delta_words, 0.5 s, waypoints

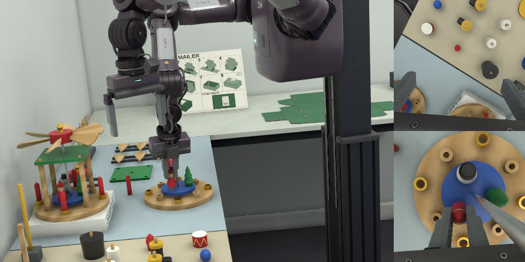R -127 563 1626, -8 96 25, 96 0 28, 17. L -162 328 1298, 0 100 0, -86 0 -51, 110. Base. Camera 649, -2 26 96, 100 9 0

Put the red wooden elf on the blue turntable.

R left 1 down 14 close 16 L right 0 tipaway 0
